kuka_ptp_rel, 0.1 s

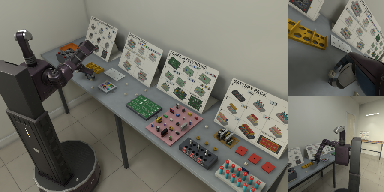R joints 103 5 -133 103 72 -79 151, 478 -44 18, 1 -2 -100, 66 -75 2, 15, tips 12 20 104, 13 59 106, 5 36 62, -8 34 55, -17 33 50. Torso joints 590. Base. Camera -810 -1262 1210, 67 39 -64, 46 -89 -6

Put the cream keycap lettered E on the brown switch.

PTP_REL {A1 -0.17, A2 -0.06, A3 -0.04, A4 -0.19, A5 -0.09, A6 0.04, A7 -0.01}
GRIP(10.4)
SET_thumb({thumb_x -0.2, thumb_y 4.9, thumb_z 1.0})
SET_index({index_x 0.1, index_y -6.5, index_z 0.3})
